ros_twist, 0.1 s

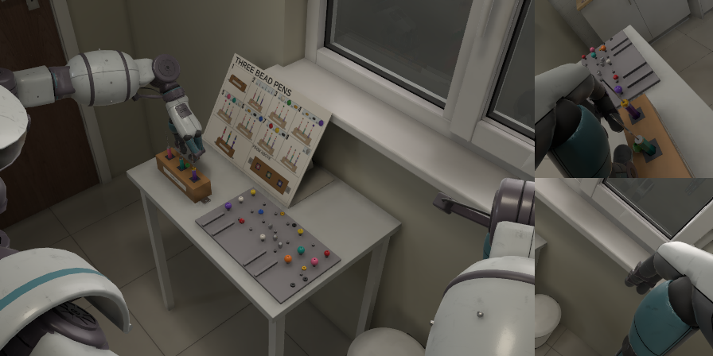R 594 -582 1175, -1 0 -100, 100 0 -1, 119, tips 21 -14 152, 30 130 154, 6 130 155. L 776 311 812, -1 -5 -100, 18 98 -5, 9, tips 24 -38 133, 26 -79 135, 9 -54 93. Base. Camera -16 -640 1823, 57 47 -67, 64 -77 0

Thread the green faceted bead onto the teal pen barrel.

right_twist: {linear: {x: 0.000, y: 0.000, z: 0.000}, angular: {x: 0.00, y: 0.00, z: 0.00}}
right_gripper: {position: 0.119}
right_thumb: {thumb_x: 0.000, thumb_y: 0.000, thumb_z: 0.000}
right_index: {index_x: 0.000, index_y: 0.000, index_z: 0.000}
right_middle: {middle_x: 0.000, middle_y: 0.000, middle_z: 0.000}
left_twist: {linear: {x: 0.000, y: 0.000, z: 0.000}, angular: {x: 0.00, y: 0.00, z: 0.00}}
left_gripper: {position: 0.009}
left_thumb: {thumb_x: 0.000, thumb_y: 0.000, thumb_z: 0.000}
left_index: {index_x: 0.000, index_y: 0.000, index_z: 0.000}
left_middle: {middle_x: 0.000, middle_y: 0.000, middle_z: 0.000}
cmd_vel: {linear: {x: 0.000, y: 0.000}, angular: {z: 0.00}}
